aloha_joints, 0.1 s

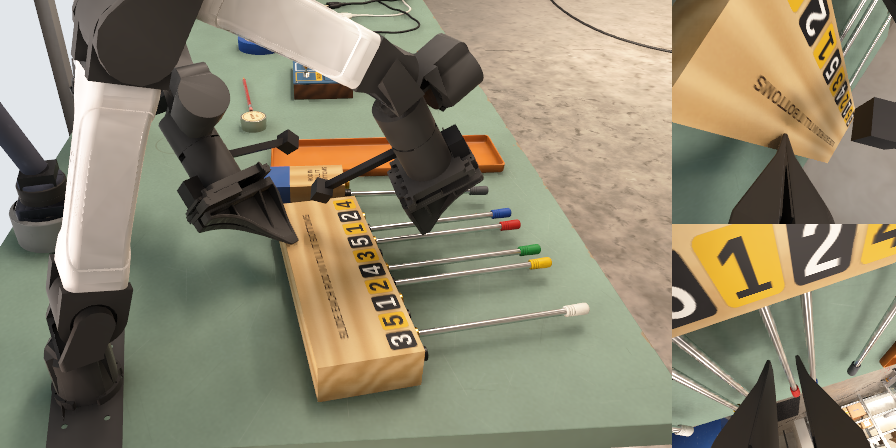R joints 15 18 103 28 89 20, 475 -171 850, 49 14 -86, 4 98 19, 21. L joints 70 25 108 -1 98 -83, 302 -171 859, 38 -65 -66, 33 -57 75, 0. Camera 194 -795 1310, 21 80 -57, 97 -26 0
[1.221, 0.438, 1.883, -0.019, 1.705, -1.457, 0.00, 0.262, 0.322, 1.791, 0.490, 1.561, 0.354, 0.28]

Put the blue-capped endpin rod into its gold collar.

[1.221, 0.438, 1.883, -0.019, 1.705, -1.457, 0.00, 0.272, 0.321, 1.751, 0.525, 1.549, 0.386, 0.28]
